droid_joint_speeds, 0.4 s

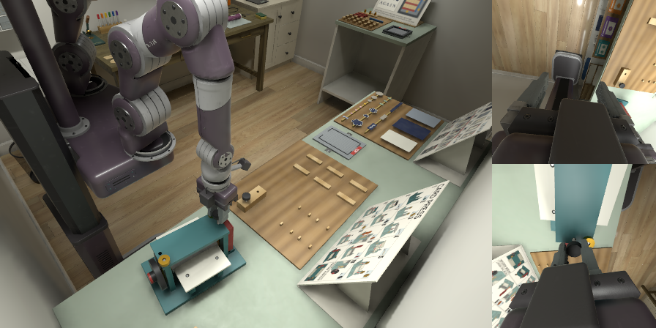R joints 76 13 31 135 105 1 -9, 111 -393 1031, 1 0 -100, -12 99 0, 28. L joints -33 14 39 75 0 53 33, 411 -41 1148, 0 0 -100, 0 -100 0, 94. Torso joints 859. Base. Camera -198 -769 1679, 53 49 -69, 71 -70 5

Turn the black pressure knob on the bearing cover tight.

[0.00, 0.07, -0.09, 0.03, 0.88, 0.00, 1.06, 1.00, 0.00, 0.00, 0.00, 0.00, 0.00, 0.00, 0.00, 0.00, 0.000, 0.000, 0.000, 0.000]
